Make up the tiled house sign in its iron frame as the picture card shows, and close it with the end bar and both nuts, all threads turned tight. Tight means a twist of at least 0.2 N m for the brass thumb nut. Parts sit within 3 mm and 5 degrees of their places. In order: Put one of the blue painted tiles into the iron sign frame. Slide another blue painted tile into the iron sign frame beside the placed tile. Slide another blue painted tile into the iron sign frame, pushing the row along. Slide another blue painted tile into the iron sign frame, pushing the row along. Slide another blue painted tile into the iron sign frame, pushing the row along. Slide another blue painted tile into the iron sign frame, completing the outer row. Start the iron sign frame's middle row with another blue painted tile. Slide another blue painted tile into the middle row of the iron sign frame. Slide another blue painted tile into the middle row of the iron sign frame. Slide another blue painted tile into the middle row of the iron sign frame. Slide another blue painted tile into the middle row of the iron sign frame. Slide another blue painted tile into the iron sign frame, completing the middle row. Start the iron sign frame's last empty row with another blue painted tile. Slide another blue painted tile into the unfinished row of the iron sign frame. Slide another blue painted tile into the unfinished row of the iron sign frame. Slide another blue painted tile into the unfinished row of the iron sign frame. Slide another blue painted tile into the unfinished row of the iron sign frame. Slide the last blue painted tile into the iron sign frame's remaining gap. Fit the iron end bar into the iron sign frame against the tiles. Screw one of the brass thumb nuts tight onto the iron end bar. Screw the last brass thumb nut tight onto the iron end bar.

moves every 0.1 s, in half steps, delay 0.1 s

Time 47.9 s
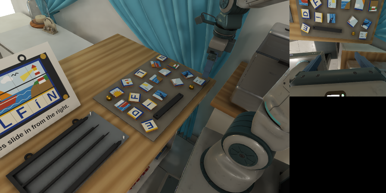C544 R568603396500600500548500588110e587506320

hold
R494492502
R482480503500498498500
R462460507498496496500
R440436510496496494500
R421418516496496494500
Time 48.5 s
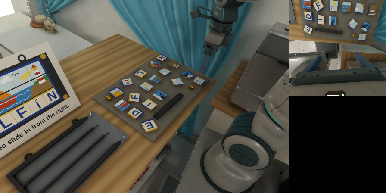C544 R561595398503600499546500589110e585506320

R411408515496494494500
R409404515496494492500
R409404517496494492500
R417414515496494494500
R432428512496494494500
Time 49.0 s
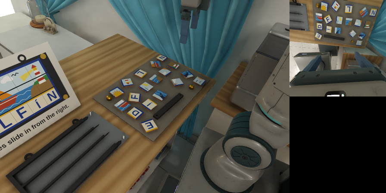C544 R538571402509599496541500591110e575506327

R452448508496494494500
R468468505498496496500
R482484503
hold
hold
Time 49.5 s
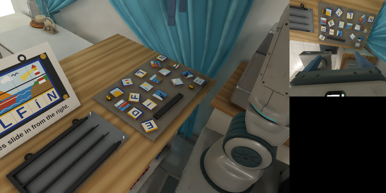C544 R531563403512599495539500592110e568506330

hold
hold
R494514502500508500500
R486536502500518500500
R472570503500534502500
R462596505502552504460
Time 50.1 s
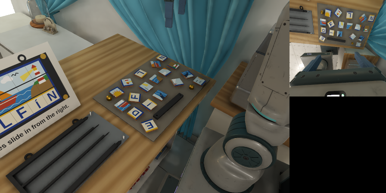C544 R529566403512599494544500590110e567507331

R452616506504568504460
R448626506504578504464
R448630504506582504500
R448628506506584504500
R446628506506584504500
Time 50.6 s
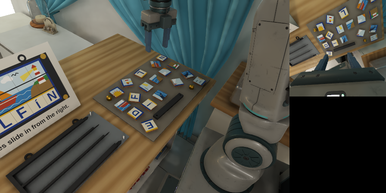C544 R517596405505600492588500548062e556509337

R446630508508584502500
R448630508508584500500e411540525
R446626508508584500500
R436618510506580500500
R426606512506574500500
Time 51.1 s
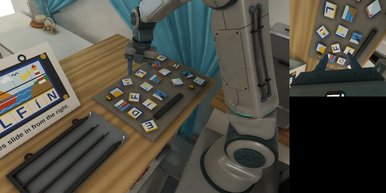C544 R502633407500600497594499467062e530522347

R420572511506558500500
R420538509504542500500
R438514506502524500500
R460508505502510500500
R480504501
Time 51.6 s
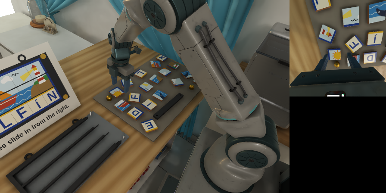C544 R485646409500600499574499433062e516533348

R494500502
hold
hold
hold
R498510500500502500500
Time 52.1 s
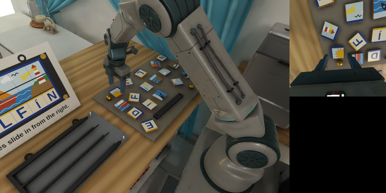C544 R483647409500600500574500432062e514534347

R498520502
R498528502500502500500
R500528502
R500524502
R500518500
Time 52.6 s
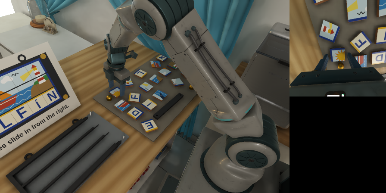C544 R482652410500600500573500431062e512537349

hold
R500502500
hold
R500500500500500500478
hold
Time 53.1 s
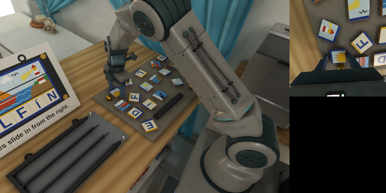C544 R482654410500600500573500431060e512538350

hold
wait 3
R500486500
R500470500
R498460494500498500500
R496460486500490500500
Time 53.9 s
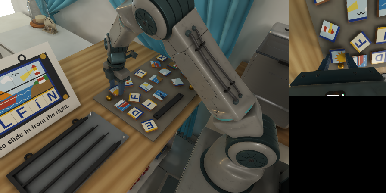C544 R482649409500600500573500432049e513535348

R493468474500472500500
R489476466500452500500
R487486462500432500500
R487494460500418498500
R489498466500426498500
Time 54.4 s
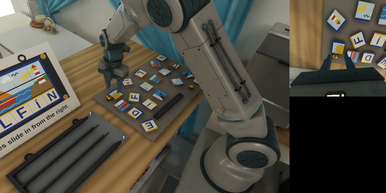C544 R480644402500600500594501466040e518530345

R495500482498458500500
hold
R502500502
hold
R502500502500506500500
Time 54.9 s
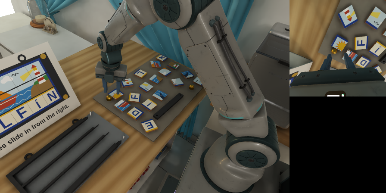C544 R479643398500600500600500492040e520528345

R508504514500528500500
R511508526500552500500
R517512537500572500500
R519514539500576500522
R517512535500554500500
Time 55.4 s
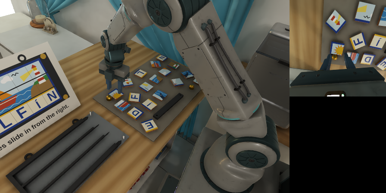C544 R482645404500600500588500453043e518530346

R511508526502526500500
R508504514502510500500
hold
hold
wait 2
R494504492500500500494
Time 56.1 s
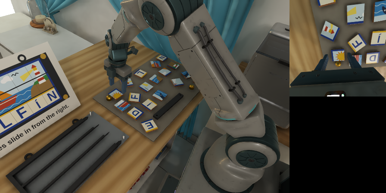C544 R484647409500600500578500437062e516533348

R488510486
R488524486500502500500
R494534494
R500530498
R500520500
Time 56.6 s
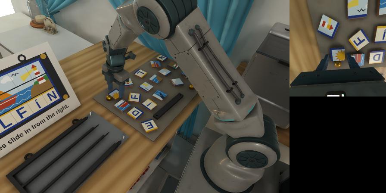C544 R482653406500600500577500436056e513536348

hold
hold
hold
R500500500500500500484
hold
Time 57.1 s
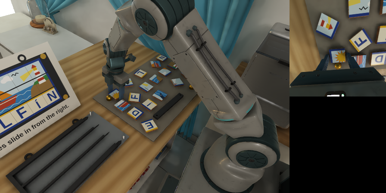C544 R482654406500600500577500436049e512536348

hold
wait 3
R500484500
R500468498
R498458492500494500500
R497460484500484500500
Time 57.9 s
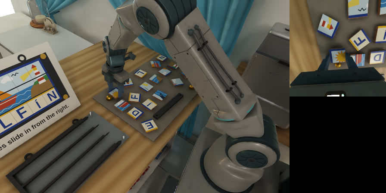C544 R482650406500600500577500436049e514533346

R491468474500460500500
R487478466500436500500
R487488462500418498500
R487496458498408498500
R487500458498404498500
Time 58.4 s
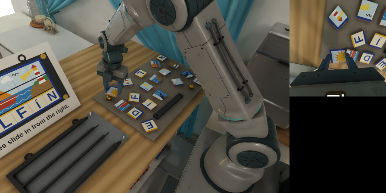C544 R480644399500600501597500474049e519529344

R487502460500402500500
R487504460500402500500
R487508460500406500500
R487512460500418500500
R487514462500436500500
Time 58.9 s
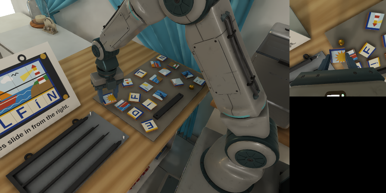C544 R476645387500600500577500564049e524525346

R489512466500460500500
R491510474500482500500
R496506486
hold
R500500500
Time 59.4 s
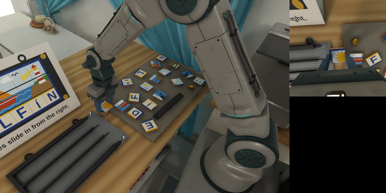C544 R474647381500600500558500581049e524525345

R500500500
hold
hold
R496510494
R489520484
R479530473
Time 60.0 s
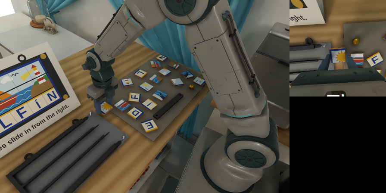C544 R473649380500600500559500581049e523526345

R475532467
R479524469
R485510478500500500510
R492500488500500500508
hold
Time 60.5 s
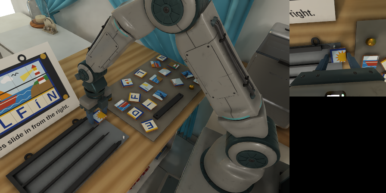C544 R468654373500600500559500581057e518529343

hold
R500500500
R496502498
R494506494
R487504482
R479502471
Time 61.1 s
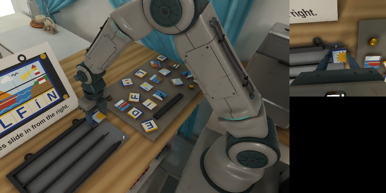C544 R467655372500600500559500581057e517530342

R475500465
R475500465
R475500465
R477500467
R487500480
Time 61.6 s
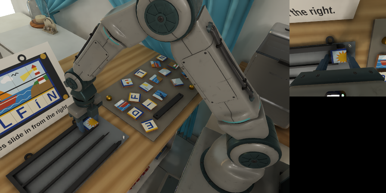C544 R461655363500600500559499581057e514531337

hold
R500500500
hold
R500496500
R500482500
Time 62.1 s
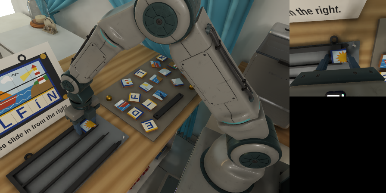C544 R460655361500600500559499581057e513531336

R504466502
R522452515500504500500
R547448530498510500505
R572460548498522500500
R592480559500534500500
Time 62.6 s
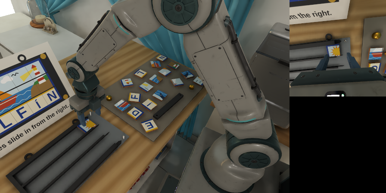C544 R466645365500600500563500578062e520526336

R602494563500550500500
R604498565500566500500
R604500567500580500500
R602500567500590500500
R602500565500594500500e518492509
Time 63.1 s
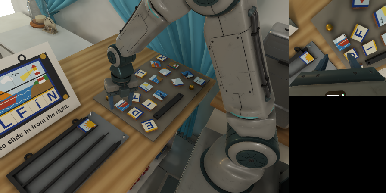C544 R495644384499600500597501524062e533518340

R602498565500594500500
R602500565500594498500
R604500565500594498500
R604500565500594500500
R604500563500594500500
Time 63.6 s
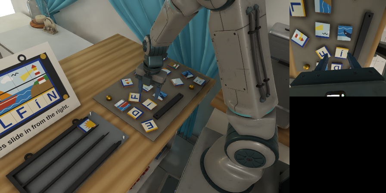C544 R519643399500600500586500449062e536518344

R604500565500596500500
R602500565500594500500
R602500565500594498500
R602500565500594498500
R602500565502592500500
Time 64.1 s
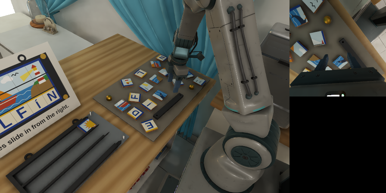C544 R546643416500600499516500401062e537521354

R604502565502586500500
R602506565500576500500
R598510563500564500500
R588510557500548500500
R575508546502532498500
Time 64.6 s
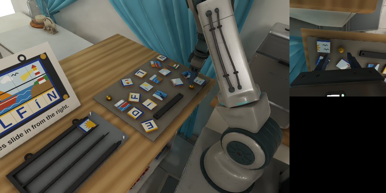C544 R572645433499600500449499414062e538531372

R551508532502518498500
R531504519
R516502509500502500500
hold
hold
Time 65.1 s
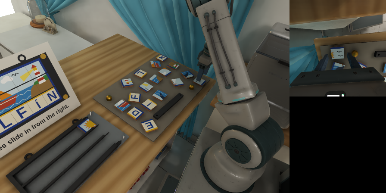C544 R582646439500600500439500421062e541536381

hold
hold
R498510502
R496520504
R498530504
R498530504
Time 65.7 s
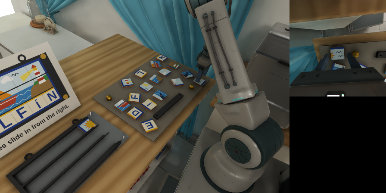C544 R582649440500600500439500421062e541537382

R498524502
R500516500
R500510498
hold
R500500500
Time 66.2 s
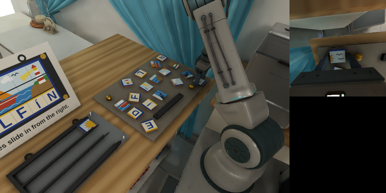C544 R582654440500600500439500421062e541540385

R500498500500500500479
hold
hold
hold
hold
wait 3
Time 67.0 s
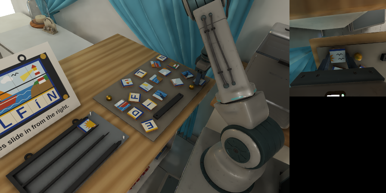C544 R581654440500600500439500421049e541540385

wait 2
R500484500
R496466498
R478454487500496500500
R457454475500492500500
R431466464500480500500
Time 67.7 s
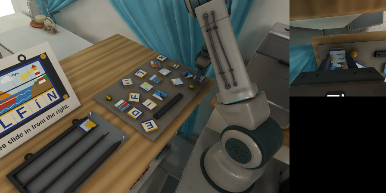C544 R579647438500600500441500420049e541537381

R417482457500466500500
R411494453500448500500
R411498453500434500500
R412500451498420500500
R412500451498412500500
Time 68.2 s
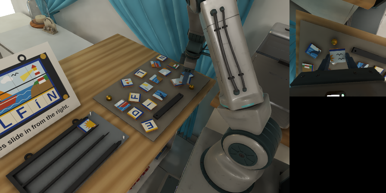C544 R555643425500600500488500401049e536526363

R412500451500408500500
R411498453500406500500
R411500453500404500500
R411500453498404500500
R412500451498406500500
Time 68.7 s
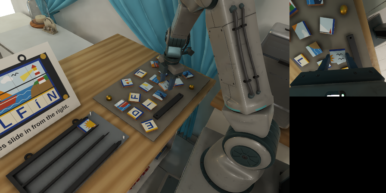C544 R532643413500600500568500426049e537520353

R412500451500406500500e493494474
R410500451500406500500
R412500451500406500500
R411500453500406500500
R411500453500406500500
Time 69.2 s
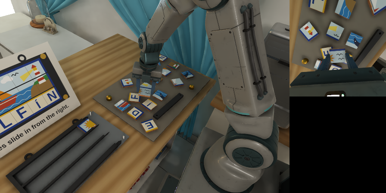C544 R511643401500600500600500495049e535519348

R411502453498408500500
R411506453498412500500
R413512453500422500500
R414516451500436502500
R419518455500452502500
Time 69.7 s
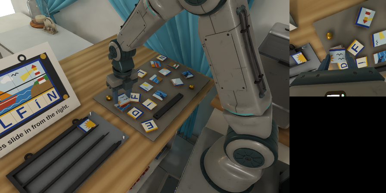C544 R486646388500600500571500570049e529523346

R429518462500466500500
R447514470500480500500
R467508481
R486502492
hold
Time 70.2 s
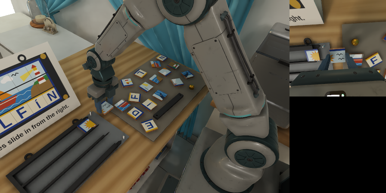C544 R474649381500600500559500581049e523526345

hold
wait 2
R494508494
R489518484
R481526471
R475526465
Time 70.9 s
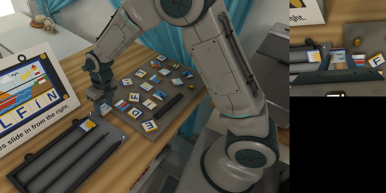C544 R473651379500600500559500581049e521527345

R477518469
R485508479500500500510
R492500490500500500508
hold
R498502498
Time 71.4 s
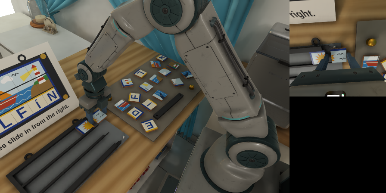C544 R468654373500600500559500581057e517530342

R494504494
R487502482
R479500471
R475500465
R475502465
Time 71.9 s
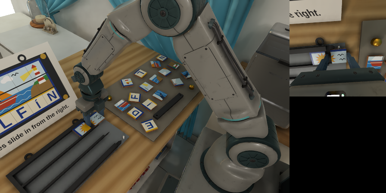C544 R465655370500600500559500581057e516530340

R475502465
R477500467
R485498479
hold
hold
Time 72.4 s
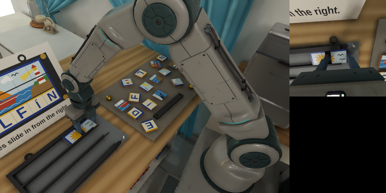C544 R460655361501600500559500581057e513531336

hold
R500484500
R504466502
R521450517
R545448533500502500505
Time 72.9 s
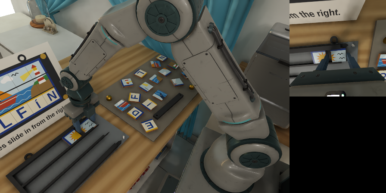C544 R460650362500600500559500581057e517528335

R574462558500508500500
R598480575500512500500
R607494585500516500500
R609498586500520500500
R609500586500524500500
